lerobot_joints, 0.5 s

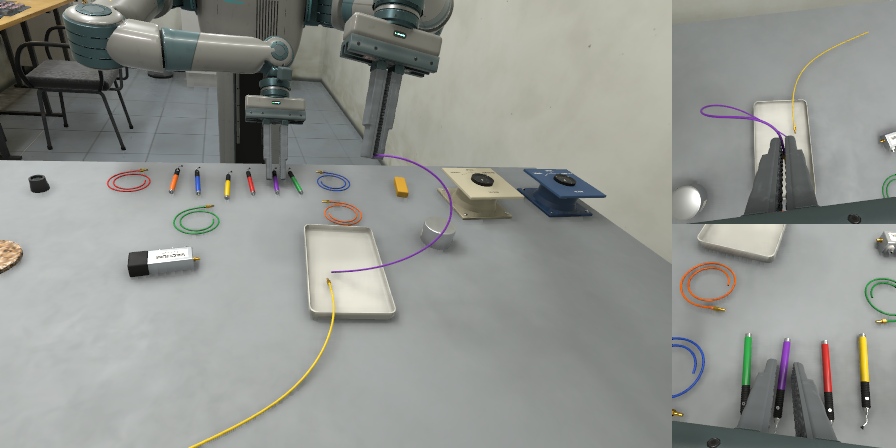R joints 81 11 -93 113 -134 95 100, 601 54 23, 56 2 -83, 3 -100 0, 19. L joints 94 20 -74 55 -105 82 35, 880 168 214, 42 -12 -90, 0 -99 13, 5. Torso joints 604. Camera 1369 -4 427, -80 22 -56, 18 98 13
{"right_j1.pos": 80.9, "right_j2.pos": 10.6, "right_j3.pos": -93.1, "right_j4.pos": 112.7, "right_j5.pos": -134.2, "right_j6.pos": 95.2, "right_j7.pos": 99.5, "right_grip.pos": 15, "left_j1.pos": 94.1, "left_j2.pos": 19.9, "left_j3.pos": -73.8, "left_j4.pos": 55.0, "left_j5.pos": -105.2, "left_j6.pos": 82.0, "left_j7.pos": 35.3, "left_grip.pos": 4, "t1.pos": 604.5}

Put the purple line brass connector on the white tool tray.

{"right_j1.pos": 87.7, "right_j2.pos": 15.4, "right_j3.pos": -87.9, "right_j4.pos": 118.0, "right_j5.pos": -125.6, "right_j6.pos": 98.0, "right_j7.pos": 97.7, "right_grip.pos": 54, "left_j1.pos": 85.1, "left_j2.pos": 23.5, "left_j3.pos": -81.2, "left_j4.pos": 69.1, "left_j5.pos": -120.8, "left_j6.pos": 72.1, "left_j7.pos": 49.0, "left_grip.pos": 0, "t1.pos": 602.1}
